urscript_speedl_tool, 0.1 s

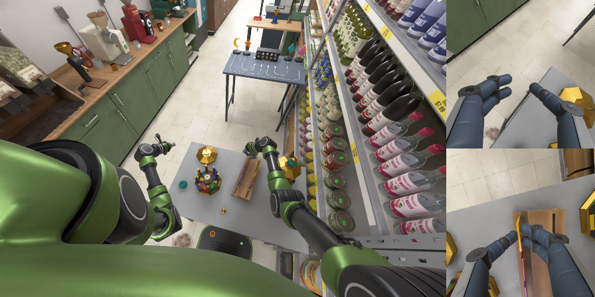R 184 886 515, 3 99 15, 92 3 -40, 2, tips 0 -12 145, 12 7 147, -12 8 147. L -361 795 527, -20 79 59, 94 -2 34, 27, tips 0 23 146, 12 -22 147, -12 -21 147. Base. Camera 1006, 0 84 54, 100 0 0

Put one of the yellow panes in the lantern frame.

speedl(in_tool([-0.003, -0.022, -0.121, 0.01, 0.13, 0.00]), a=5) # right
rq_move(254) # right
set_thumb([0.000, 0.142, -0.126]) # right
set_index([0.000, -0.123, -0.084]) # right
set_middle([0.000, -0.119, -0.086]) # right
speedl(in_tool([0.000, 0.000, 0.000, 0.00, 0.00, 0.00]), a=5) # left
rq_move(199) # left
set_thumb([0.000, 0.000, 0.000]) # left
set_index([0.000, 0.000, 0.000]) # left
set_middle([0.000, 0.000, 0.000]) # left
set_base([0.000, 0.000, 0.00])
